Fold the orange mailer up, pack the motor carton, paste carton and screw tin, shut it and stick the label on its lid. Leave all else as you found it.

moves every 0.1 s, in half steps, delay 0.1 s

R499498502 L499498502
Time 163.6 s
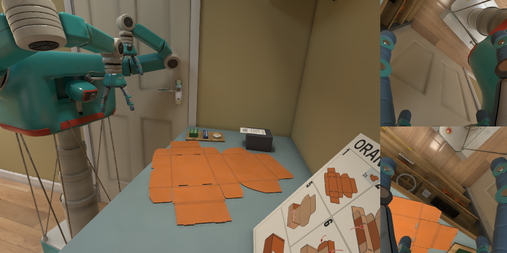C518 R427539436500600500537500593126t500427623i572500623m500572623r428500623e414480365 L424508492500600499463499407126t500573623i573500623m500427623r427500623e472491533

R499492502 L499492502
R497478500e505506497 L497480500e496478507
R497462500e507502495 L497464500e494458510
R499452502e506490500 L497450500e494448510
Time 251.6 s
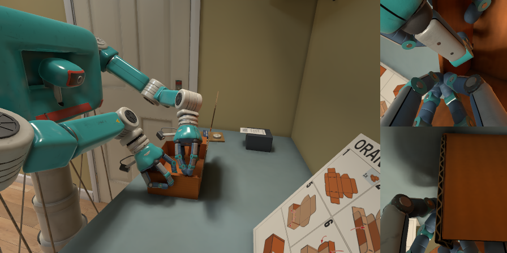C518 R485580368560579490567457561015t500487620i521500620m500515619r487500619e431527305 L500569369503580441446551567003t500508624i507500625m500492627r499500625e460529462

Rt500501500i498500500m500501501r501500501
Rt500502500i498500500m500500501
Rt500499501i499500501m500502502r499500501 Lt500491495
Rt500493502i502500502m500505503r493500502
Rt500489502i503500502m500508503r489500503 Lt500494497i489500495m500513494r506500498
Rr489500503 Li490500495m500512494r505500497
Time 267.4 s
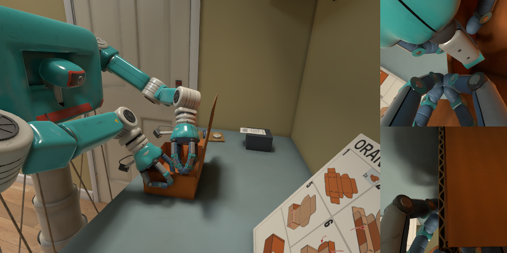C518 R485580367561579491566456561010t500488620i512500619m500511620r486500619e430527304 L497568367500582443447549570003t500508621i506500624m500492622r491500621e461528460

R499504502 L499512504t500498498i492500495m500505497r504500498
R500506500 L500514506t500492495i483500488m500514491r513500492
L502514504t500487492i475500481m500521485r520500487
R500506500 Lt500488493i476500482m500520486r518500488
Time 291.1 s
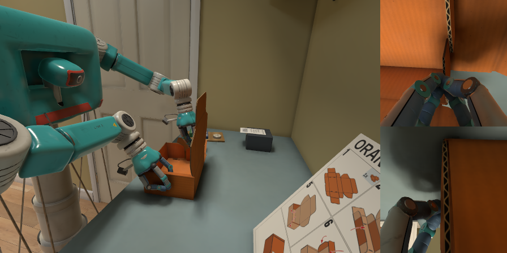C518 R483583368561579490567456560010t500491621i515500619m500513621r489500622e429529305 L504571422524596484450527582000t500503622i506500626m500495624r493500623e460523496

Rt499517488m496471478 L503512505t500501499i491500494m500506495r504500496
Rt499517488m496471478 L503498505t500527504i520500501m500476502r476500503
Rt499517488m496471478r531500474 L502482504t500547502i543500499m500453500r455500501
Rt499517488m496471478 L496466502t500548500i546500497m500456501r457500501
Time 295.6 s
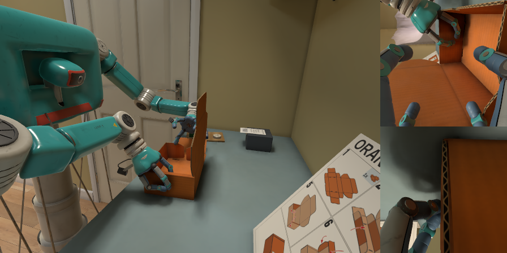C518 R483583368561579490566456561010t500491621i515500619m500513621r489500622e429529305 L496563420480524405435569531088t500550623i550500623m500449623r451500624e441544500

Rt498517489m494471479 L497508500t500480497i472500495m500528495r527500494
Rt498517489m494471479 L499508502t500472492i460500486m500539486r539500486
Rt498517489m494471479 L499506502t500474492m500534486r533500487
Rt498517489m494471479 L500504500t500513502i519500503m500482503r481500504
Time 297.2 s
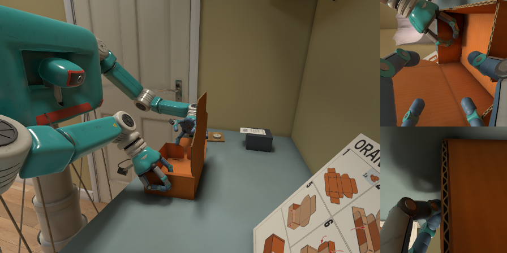C518 R483583368561579490567456560010t500491621i515500619m500513621r489500622e429529305 L496564420480523405435570531074t500544623i544500623m500456623r459500623e440545499

Rt498516489m494471479r533500471 Lr482500498
Rt498516489m493471479 Lr481500498
Rt498516489m493471479 Lr480500498
Rt498516489m493471479r532500473 Lt500507500
Rt498516489m493471479 L496518505t500515499i508500500m500492500r471500496
Rt498516489m493471479r532500472 L495508503t500524498i514500500m500486500r462500493
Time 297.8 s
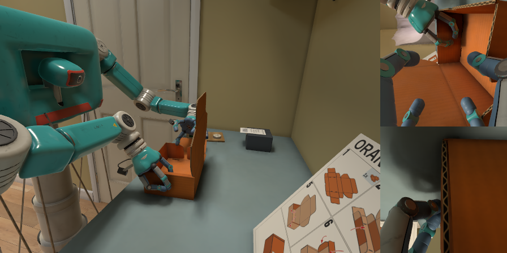C518 R483583368561579490567456560010t500491621i515500619m500513621r489500622e429529305 L496564420480524405435570531074t500544623i544500623m500456623r459500623e441544499

Rt498516489m493471479 L496498502t500526497r460500492
Rt498516489m493471479r532500473 L496494502t500525496m500492500r464500490
Rt498516489m493471479 L497496500500500503500t500518496r476500491
Rt498516489m493472479r531500474 L497498500t500513497i501500500r491500496
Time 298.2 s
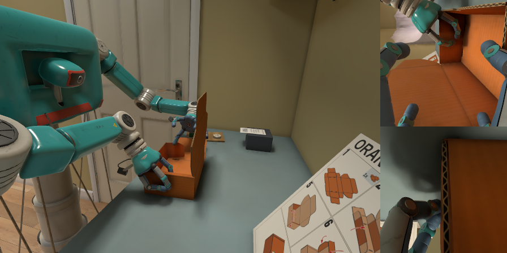C518 R483583368561579490567456560010t500491621i515500619m500513621r489500622e429529305 L496562420480525405434568532106t500563622i557500623m500443623r423500618e441544500

Rt498516489m493472479 L496498502t500507498r501500500
Rt498516489m493472479r532500473 L496500502t500504499r507500503
Rt498516489m493472479 L497500500t500489502i493500501m500507501r517500508
Rt498516489m493472479 Lt500477502i479500500m500520500r532500509
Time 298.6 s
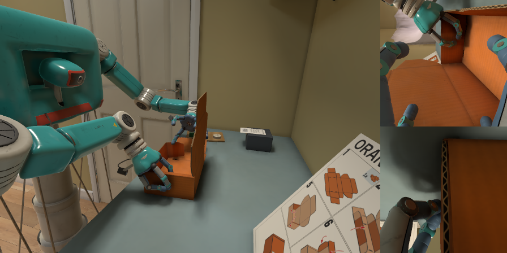C518 R483583368561579490567456560010t500491621i515500619m500513621r489500622e429529305 L496561420480525405434568532111t500567621i558500623m500443623r423500617e441544501

Rt498516489m493472479r531500474 L498504499t500467500i464500496m500535496r546500506
Rt498516489m493472479 L498504499t500467496i460500490m500540490r550500498
R498498499t498516489m493472479r532500473 L497508500t500510500i517500500m500483500r496500499
Rt498516489m493472479r532500472 L497510500i530500502r480500498
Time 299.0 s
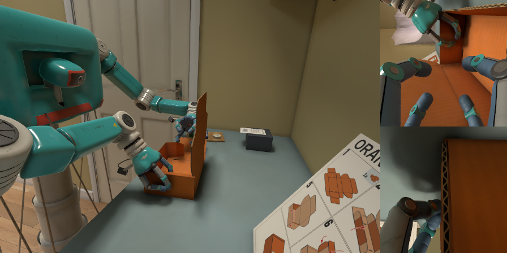C518 R483583368561579490567456560010t500491621i515500619m500514621r489500622e429529305 L496563420480524405434568531042t500533621i522500619m500477619r469500624e440544500

Rt498516489m493472479 L498510499
Rt498516489m493472479 L498510499t500511499
Rt498516489m493472479 Lt500509499
Rt498516489m493472479r533500471 Lt500509498r495500499
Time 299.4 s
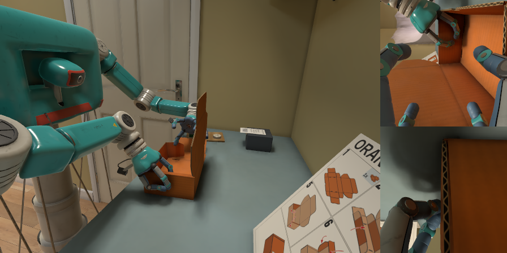C518 R483583368561579490566456560010t500491621i515500619m500514621r489500622e429529305 L496564419480524405434568531095t500552624i556500623m500444624r447500624e440544500

Rt498516489m492472479r532500472 Lt500510498r494500499
Rt498516489m492472479 L496512502t500510498r494500499
Rt498516489m492472479 Lt500511498r494500499
Rt498516489m492472479 Lt500511498
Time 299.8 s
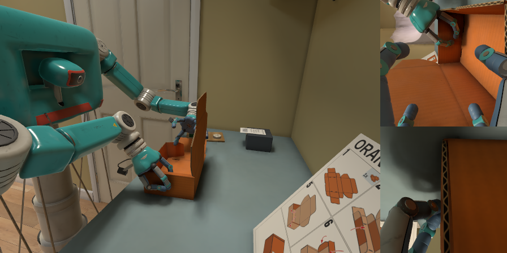C518 R483583368561579490566456560010t500491621i515500619m500514621r489500622e429529305 L496563420480525405434568532098t500554623i557500623m500443623r443500623e441544500

R500498500500502500500t498512493i481500486m491478486r526500481 Lt500512498
R500496500500506503500t498508496i486500491m492484491r520501487
R500496500501508508500t499505497i490500494m493488494r516501491 Lt500511497
R503496500503506518500t499504497i493500496m494490495r513501492 Lt500511497
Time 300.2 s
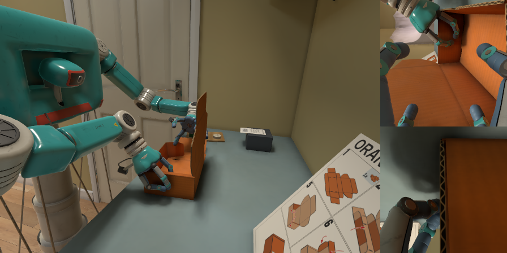C518 R483583368559580489569457558011t500490622i514500619m500514621r489500622e429529305 L497563420480525405434568532100t500556623i557500623m500443623r441500623e441544500

R504494498505502525500t499503498i496500498m495492497r510501495 Lt500511497
R504494498505500528500t499503498i498500499m496494497r509501495 Lr499500500
R504494498504500522500t499503499i499500500m496495498r507500496 Lt500511498
Rt499503499i499500500m496496499 Lr500500499
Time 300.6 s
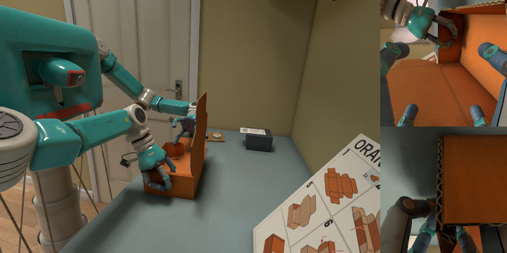C518 R483582368544590491576468556012t500488622i515500620m500514621r489500622e431527306 L497563420480525405434567532101t500557623i557500623m500443623r440500623e441544500

R501496498t499503499i500499500m497496499r506500497 Lr501500500
Rm497497499
Rm497496499r505500498 Lr501500500
Rt499502499m497497499 L493518499t500497500i495500500m500507500r506500500
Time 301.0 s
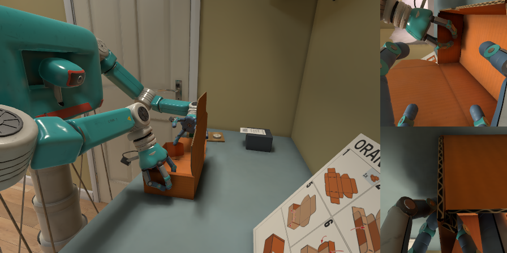C518 R483582368542591492577470556013t500488622i516500620m500515622r489500622e431526306 L497563420479526406433567533103t500559623i557500623m500443623r441500623e441544500

Ri500499500m497497499 L494520500t500494500m500510500r511500500
Rm497497499r506500497 L494522500t500495500i495500500m500504500r506500500
Rm497497499 L494522500t500499500i495500500m500504500r506500500
Rm497497499 L494522500i495500500m500503500
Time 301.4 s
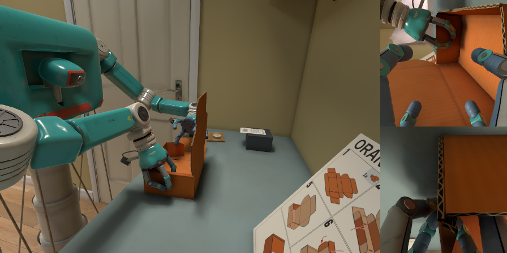C518 R483582368542591492577470556013t500488622i517500620m500515622r489500622e431526306 L496564420480525405434568532085t500548623i552500623m500449623r452500623e441544499

Rm498497499 L496522502t500502500
Rm498497499 L496522502t500501500
Rm498497499 L496522502t500494499i485500499m500515499r509500499
Rm498497499r505500498 Lt500485497i474500495m500526495r520500495
